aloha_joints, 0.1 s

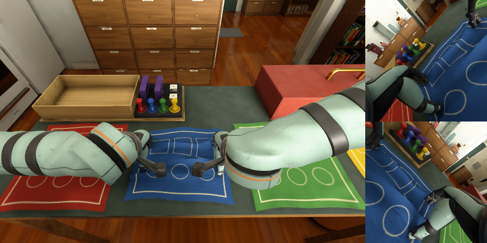R joints 130 56 -110 134 -150 84 -86, 487 -92 13, 1 0 -100, 100 -4 1, 71, tips 13 -3 105, 18 81 106, 3 81 105. L joints 83 55 -60 134 85 -120 129, 493 97 13, 2 0 -100, -100 4 -2, 50, tips 12 -7 104, 18 -69 106, 4 -69 105. Torso joints 94. Base. Head 0 28. Camera 266 0 402, 67 0 -75, 0 -100 0
[1.454, 0.968, -1.046, 2.339, 1.483, -2.092, 2.243, 0.62, 0.012, -0.007, 0.104, 0.018, -0.069, 0.106, 0.004, -0.069, 0.105, 2.262, 0.979, -1.928, 2.340, -2.611, 1.462, -1.500, 0.88, 0.013, -0.003, 0.105, 0.018, 0.081, 0.106, 0.003, 0.081, 0.105, 0.094, 0.000, 0.000, 0.000, 0.002, 0.488]

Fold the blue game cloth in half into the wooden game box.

[1.446, 0.967, -1.048, 2.337, 1.472, -2.086, 2.237, 0.64, 0.012, -0.005, 0.104, 0.018, -0.068, 0.106, 0.003, -0.072, 0.106, 2.257, 0.975, -1.930, 2.338, -2.617, 1.462, -1.496, 0.90, 0.013, -0.003, 0.104, 0.018, 0.082, 0.105, 0.003, 0.082, 0.105, 0.093, 0.000, 0.000, 0.000, 0.002, 0.488]
